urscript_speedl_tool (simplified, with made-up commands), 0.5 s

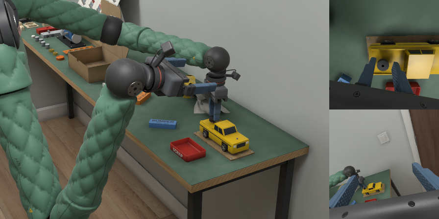R 76 493 1229, 77 20 61, 57 21 -79, 110. L 177 852 1742, 0 100 0, 29 0 -96, 33. Base. Camera 935, 0 43 90, 100 0 0

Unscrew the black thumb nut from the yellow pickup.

right: speedl(in_tool([0.000, 0.000, 0.000, 0.00, 0.00, 0.00]), a=5)
right: rq_move(0)
left: speedl(in_tool([0.002, 0.000, 0.003, -0.01, 0.01, 0.45]), a=5)
left: rq_move(178)
set_base([0.000, 0.000, 0.000])
